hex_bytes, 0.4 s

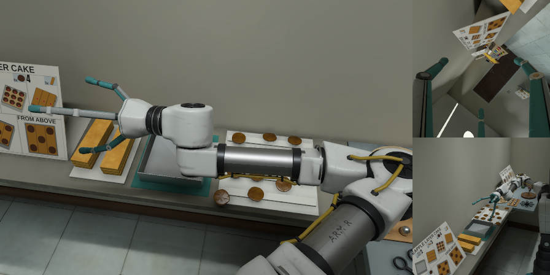R -309 484 479, -95 16 27, -24 19 -95, 175, tips 0 -96 200, 83 48 200, -83 48 200. Base. Camera 1610, -1 77 64, 100 2 0

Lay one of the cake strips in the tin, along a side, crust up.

A155B098C8BF9B2A70000800800800800800800800800800800800800
